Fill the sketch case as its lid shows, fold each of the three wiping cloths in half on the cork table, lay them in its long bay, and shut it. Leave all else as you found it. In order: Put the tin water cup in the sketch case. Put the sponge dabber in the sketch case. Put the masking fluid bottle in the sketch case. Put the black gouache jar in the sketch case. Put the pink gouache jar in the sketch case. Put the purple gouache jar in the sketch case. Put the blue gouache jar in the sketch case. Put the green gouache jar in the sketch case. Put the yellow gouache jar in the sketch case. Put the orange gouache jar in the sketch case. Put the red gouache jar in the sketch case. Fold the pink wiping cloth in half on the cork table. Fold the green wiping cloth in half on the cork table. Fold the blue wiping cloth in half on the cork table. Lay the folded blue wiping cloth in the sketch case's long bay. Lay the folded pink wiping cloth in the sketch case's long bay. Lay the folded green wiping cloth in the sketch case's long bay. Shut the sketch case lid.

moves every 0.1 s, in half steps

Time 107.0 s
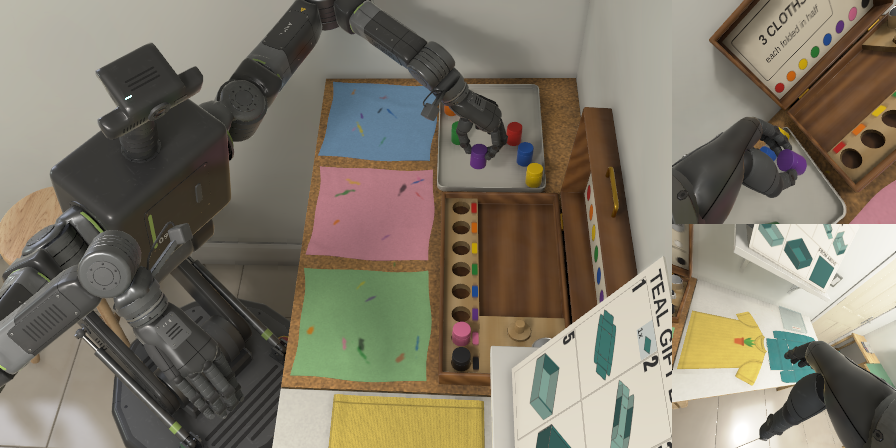C550 R427769406500600500577500436096t515488623i521606624m504606625r487607622l472604602e343760402 L541831565500600500404500528025t516473624i524433625m505434625r490458556l478459551e467781633

L476496379500506500500
L478496380500506500500
L477496382500508500500
L478498380500508500500e575550422
L477498382500508500500
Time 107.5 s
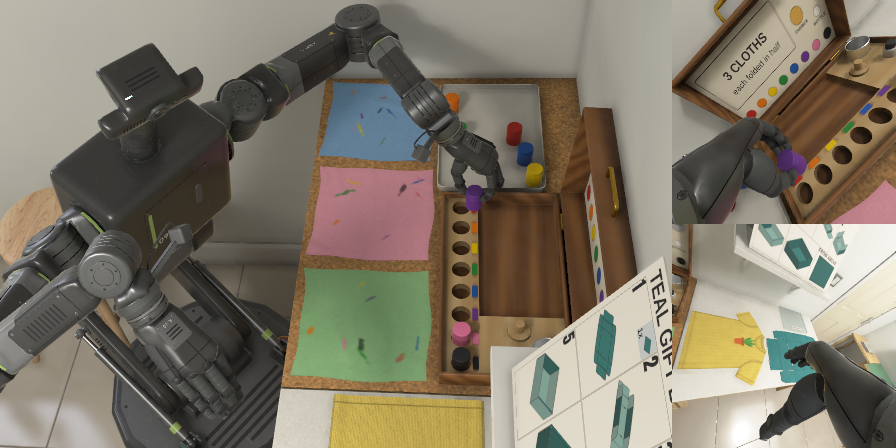C550 R427769406500600500577500436096t515488623i521606624m504606625r487607622l472604602e343760402 L536831537499600500406499533025t516473624i524433625m505434625r490458556l478459551e485793618

L477496382
L477496382500506500500
L477496382498506499500
L476498379501508498500
L475498381500506500500
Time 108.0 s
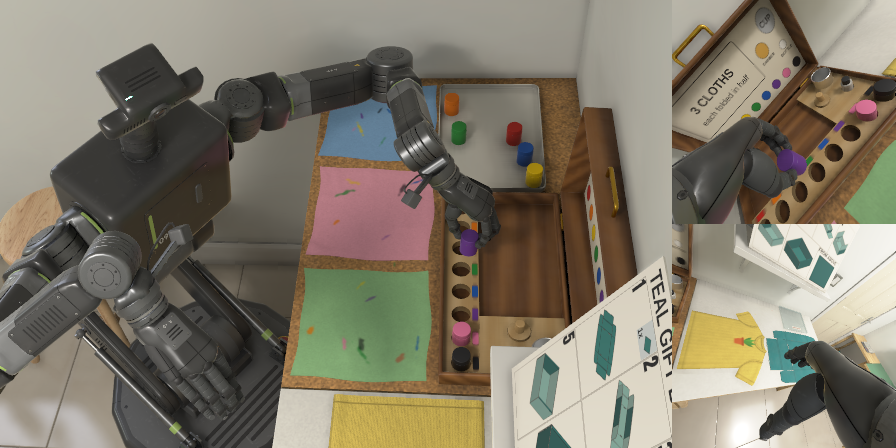C550 R427769406500600500577500436096t515488623i521606624m504606625r487607622l472604602e343760402 L531830509499600500407499537025t516473624i524433625m505434625r490458556l478459551e499802594

L476496379500508500500
L476502386498506499500e522510393
L481520409499506497500
L487540439
L494550470t501479493i498513496r500499500
